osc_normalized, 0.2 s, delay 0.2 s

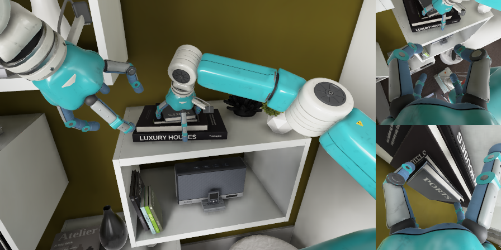R 582 36 428, 60 -3 -80, 4 100 -1, 111, tips 0 -62 124, 96 0 109, 0 62 124, -96 0 109. L 327 198 566, 56 -44 -70, 7 -82 57, 80, tips 0 46 123, 47 0 123, 0 -47 123, -47 0 123. Camera -15 166 689, 87 -23 -44, -27 -96 -2

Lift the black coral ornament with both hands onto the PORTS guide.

[-0.053, -0.041, 0.082, 0.000, 0.000, 0.000, -0.78, 0.000, 0.000, 0.000, 0.000, 0.000, 0.000, 0.000, 0.000, 0.000, 0.000, 0.000, 0.000, 0.000, 0.000, 0.000, 0.000, 0.000, 0.000, -0.27, 0.000, 0.000, 0.000, 0.000, 0.000, 0.000, 0.000, 0.000, 0.000, 0.000, 0.000, 0.000]
